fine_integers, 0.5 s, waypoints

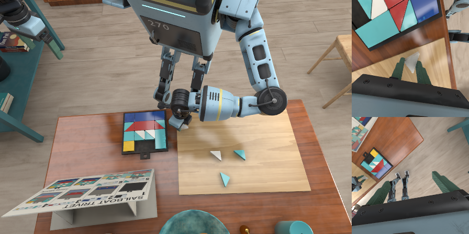R 461 -294 408, 0 0 -100, 0 -100 0, 110. L 387 169 56, 0 1 -100, -99 16 0, 30. Camera 748 328 918, -40 -20 -89, -41 91 -2
46116,-29357,40781,-31404,-10,-9,11000,38718,16932,5565,-20335,23829,65,3043

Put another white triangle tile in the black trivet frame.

46115,-29362,40778,-31404,2,-8,11000,41237,14999,7359,-26567,16637,106,2554
